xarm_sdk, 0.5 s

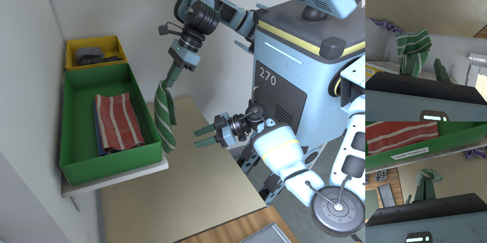R 485 -56 1198, 50 0 -87, 0 -100 0, 2. L 417 44 1018, 80 -35 -49, 39 92 -1, 43. Base. Camera 669 521 1553, -29 -71 -65, -93 36 1
right.set_servo_cartesian([484.7, -56.2, 1197.5, -179.8, -29.8, -0.2])
right.set_gripper_position(18)
left.set_servo_cartesian([416.6, 43.8, 1018.0, -178.7, 60.7, 158.1])
left.set_gripper_position(334)
base.move(0.0, 0.0, 0.0)

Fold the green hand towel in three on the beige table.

right.set_servo_cartesian([492.4, -41.5, 1192.1, -179.9, -18.8, -0.3])
right.set_gripper_position(1)
left.set_servo_cartesian([407.5, 4.9, 1031.9, -179.5, 62.0, 165.0])
left.set_gripper_position(268)
base.move(0.0, -0.2, 0.0)
